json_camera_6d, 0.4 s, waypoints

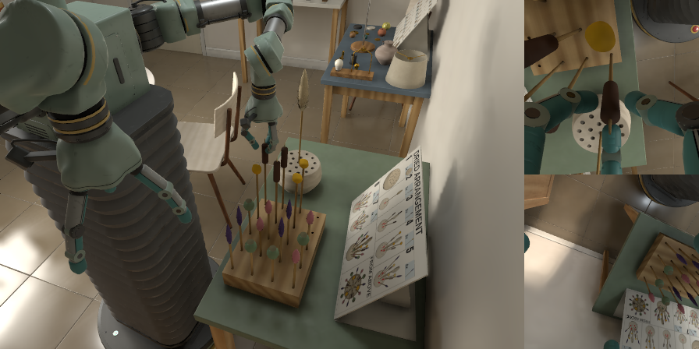R -190 61 493, 3 75 66, 45 -60 66, 142, tips 0 -82 147, 71 41 147, -71 41 147. L 6 -82 963, 1 76 64, -100 1 0, 27, tips 0 22 147, 19 -11 146, -19 -11 147. Base. Camera 862, -4 -75 -66
{"right": {"position": [-0.190, 0.061, 0.493], "rotation": [-0.891, -0.278, 0.359, 0.453, -0.602, 0.658], "gripper": 0.142, "thumb": [0.000, -0.082, 0.147], "index": [0.071, 0.041, 0.147], "middle": [-0.071, 0.041, 0.147]}, "left": {"position": [0.006, -0.082, 0.963], "rotation": [0.003, 0.645, -0.764, -1.000, 0.010, 0.004], "gripper": 0.027, "thumb": [0.000, 0.022, 0.147], "index": [0.019, -0.011, 0.146], "middle": [-0.019, -0.011, 0.147]}, "base": [0.000, 0.000, 0.000]}

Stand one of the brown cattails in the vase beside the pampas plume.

{"right": {"position": [-0.190, 0.060, 0.493], "rotation": [-0.891, -0.278, 0.359, 0.453, -0.602, 0.658], "gripper": 0.142, "thumb": [0.000, -0.082, 0.147], "index": [0.071, 0.041, 0.147], "middle": [-0.071, 0.041, 0.147]}, "left": {"position": [0.007, -0.053, 0.988], "rotation": [0.003, 0.643, -0.766, -1.000, 0.011, 0.006], "gripper": 0.021, "thumb": [0.000, 0.018, 0.146], "index": [0.016, -0.009, 0.145], "middle": [-0.015, -0.009, 0.145]}, "base": [0.000, 0.000, 0.000]}
